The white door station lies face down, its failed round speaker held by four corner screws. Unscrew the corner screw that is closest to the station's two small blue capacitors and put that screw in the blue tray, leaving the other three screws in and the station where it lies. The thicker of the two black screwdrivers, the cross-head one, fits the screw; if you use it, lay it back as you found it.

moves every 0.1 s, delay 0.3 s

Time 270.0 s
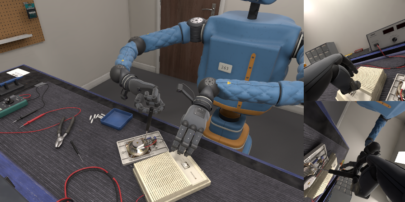C534 R500602386508525404599491506000t517538607i525560608m506545563r486543557e483585504 L520614360458584465517545588022t517473624i525434625m506434625r486433621e623581385

R501497501t503505498i500494497
hold
R502497500
hold
hold
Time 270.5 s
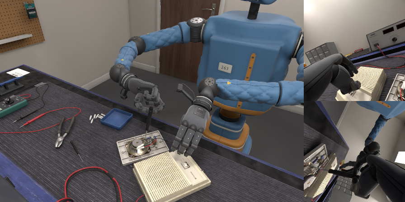C534 R499602386508525404599491506000t517538608i525560609m506545563r486543556e483585504 L520614360458584465517545588022t517473624i525434625m506434625r486433621e623581385

R502498499502500501500
R502497496504500501500
R503497495504500501500
R503497495504500501500
R503497496504500501500
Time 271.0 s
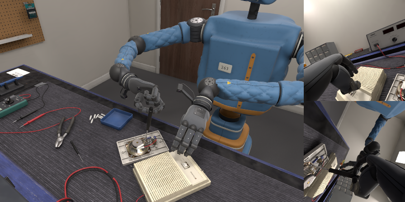C534 R500601385508527404599492506000t518538608i525560609m506545563r486543556e483584504 L520614360458584465517545588022t517473624i525434625m506434625r486433621e623581385

R502497496505500501500
R502498495505501501500
R503498495504500501500
R503498496504500501500
R502498496505500501500
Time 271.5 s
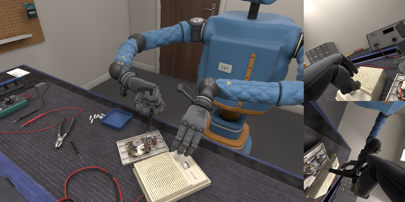C534 R500601382507535407600493505000t518538608i525560609m506545563r486543556e484580500 L520614360458584465517545588022t517473624i525434625m506434625r486433621e623581385

R502498496505500501500
R503497495504500501500
R503498495504500501500
R502498495504500501500
R503499495504500501500
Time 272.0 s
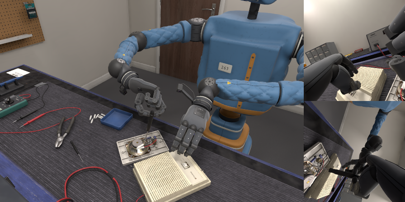C534 R500601380507543410600494504000t518538608i525560609m506545563r486543556e485577495 L520614360458584465517545588022t517473624i525434625m506434625r486433621e623581385

R503500496505501501500
R503499496505500500500
R502499495504500500500
R503500495504500501500
R503500496504500501500
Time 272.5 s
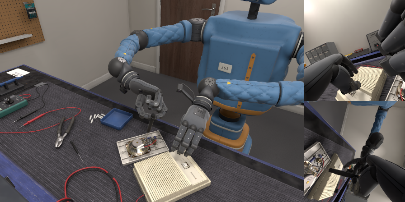C534 R501602377506550413600494503000t518538608i525560609m506545563r486543556e487573490 L520614360458584465517545588022t517473624i525434625m506434625r486433621e623581385

R502500496504500501500
R502501496505500501500
R502501496505501501500
R502500496504501501500
hold
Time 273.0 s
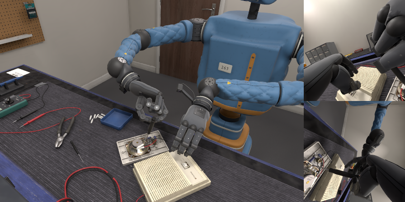C534 R501603374506556418600495503000t518538608i525560609m506545563r486543556e489571485 L520614360458584465517545588022t517473624i525434625m506434625r486433621e623581385

hold
hold
hold
R502499501
R502500502
hold
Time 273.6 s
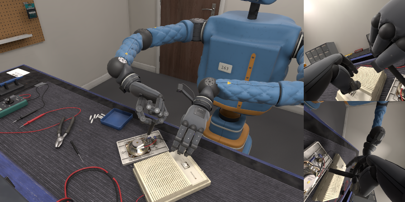C534 R501604373505561421600496502000t518538608i525560609m506545563r486543556e491570481 L520614360458584465517545588022t517473624i525434625m506434625r486433621e623581385

Rt501506497
R502499501
R502500502
hold
R501499502
hold
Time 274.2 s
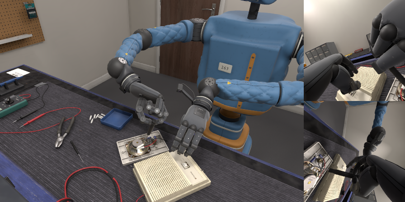C534 R502604373504561421600496502000t518538608i525560609m506545563r486543556e491570482 L520614360458584465517545588022t517473624i525434625m506434625r486433621e623581385

R501499502
hold
hold
hold
hold
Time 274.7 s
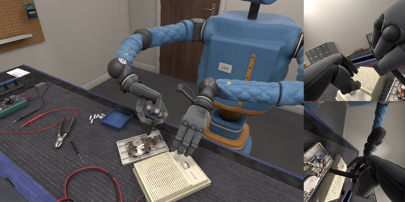C534 R501605373505561421600496502000t518538608i525560609m506545563r486543556e491570482 L520614360458584465517545588022t517473624i525434625m506434625r486433621e623581385

R501498502
hold
R501498502
R501497502
R501497502
hold
R501498502
hold
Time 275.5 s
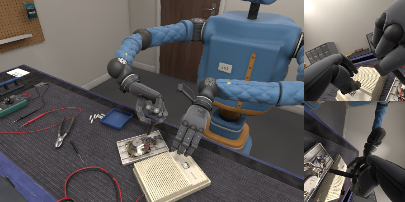C534 R501604374505561421600496502000t518538608i525560609m506545563r486543556e491570483 L520614360458584465517545588022t517473624i525434625m506434625r486433621e623581385

hold
R502498501
hold
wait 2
R500497503498500499500
R499496506495500497500
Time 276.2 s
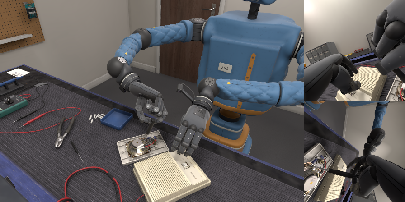C534 R501604374505561421600496502000t517538607i525560609m506545563r486543556e490570483 L520614360458584465517545588022t517473624i525434625m506434625r486433621e623581385

R498495508494500497500
R498495507494500497500
R498496507494500497500
R498496507494500497500
R498496507494500497500
R498496507494500496500
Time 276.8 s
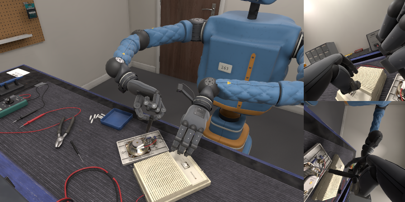C534 R500603377507554416600492503000t517538607i525560609m506545563r486543556e488573488 L520614360458584465517545588022t517473624i525434625m506434625r486433621e623581385

R499496507494500496500
R498496507494500497500
R498497507494500497500
R498498507494500497500
R498497507494500497500
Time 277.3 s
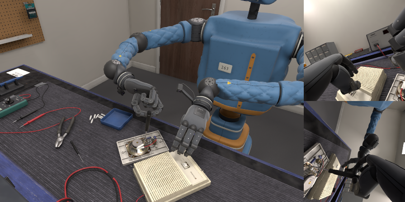C534 R498601380510544411599485504000t517538607i525560609m506545563r486543556e486578494 L520614360458584465517545588022t517473624i525434625m506434625r486433621e623581385

R498497506494500497500
R498498506494500497500
R498498507494500497500
hold
hold
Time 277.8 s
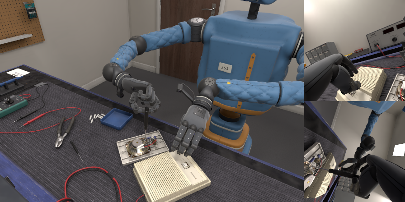C534 R496600383512533406598480506000t517538607i525560609m506545563r486543556e484583498 L520614360458584465517545588022t517473624i525434625m506434625r486433621e623581385

R502498500
hold
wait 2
R501499500
R501500500
hold
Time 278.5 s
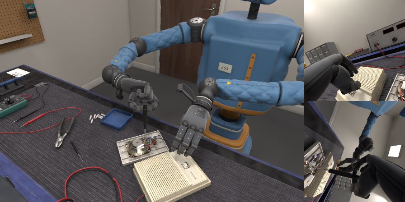C534 R495599385513528405597478507000t517538607i525560609m506545563r486543556e484585500 L520614360458584465517545588022t517473624i525434625m506434625r486433621e623581385

hold
R502499501
hold
R501500501
hold
R502499500
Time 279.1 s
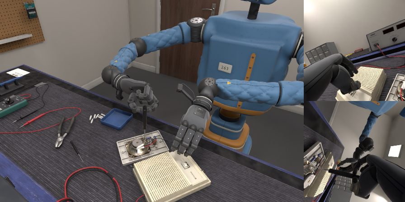C534 R495600385513528405597478507000t517538607i525560609m506545563r486543556e484585500 L520614360458584465517545588022t517473624i525434625m506434625r486433621e623581385

R502499500
hold
R502500501i499495498
hold
hold
